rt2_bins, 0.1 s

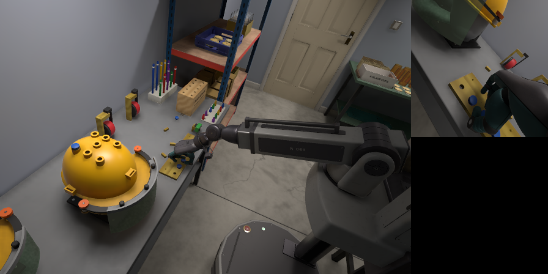R 631 32 27, 5 1 -100, 94 35 5, 15, tips 17 24 104, 17 71 105, 6 36 86, -9 32 78, -18 32 70. Base. Camera 395 671 782, 18 -74 -65, -91 -38 18

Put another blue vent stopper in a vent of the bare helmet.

0 128 130 125 128 128 128 215 128 128 128 128 128 128 128 128 128 128 128 128 128 128 128 128 128 128
